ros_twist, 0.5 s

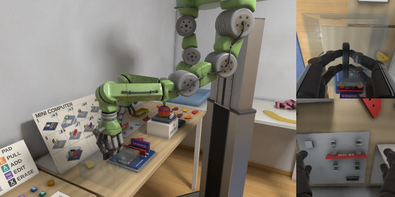R 399 -338 93, 0 0 -100, 74 67 0, 126, tips 18 -86 139, 18 86 139, -18 86 140, -18 -86 139. L 589 150 148, 0 0 -100, 66 -75 0, 8, tips 18 12 146, 18 -12 146, -18 -12 146, -18 13 146. Base. Camera 728 961 616, -33 -90 -28, -94 34 1

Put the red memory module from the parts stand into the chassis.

right_twist: {linear: {x: 0.009, y: -0.006, z: -0.113}, angular: {x: 0.00, y: -0.01, z: 0.02}}
right_gripper: {position: 0.126}
right_thumb: {thumb_x: 0.000, thumb_y: 0.000, thumb_z: 0.000}
right_index: {index_x: 0.000, index_y: 0.000, index_z: 0.000}
right_middle: {middle_x: 0.000, middle_y: 0.000, middle_z: 0.000}
right_ring: {ring_x: 0.000, ring_y: 0.000, ring_z: 0.000}
left_twist: {linear: {x: 0.001, y: 0.000, z: 0.000}, angular: {x: 0.00, y: 0.00, z: 0.00}}
left_gripper: {position: 0.000}
left_thumb: {thumb_x: 0.000, thumb_y: 0.000, thumb_z: 0.000}
left_index: {index_x: 0.000, index_y: 0.000, index_z: 0.000}
left_middle: {middle_x: 0.000, middle_y: 0.000, middle_z: 0.000}
left_ring: {ring_x: 0.000, ring_y: 0.000, ring_z: 0.000}
cmd_vel: {linear: {x: 0.000, y: 0.000}, angular: {z: 0.000}}
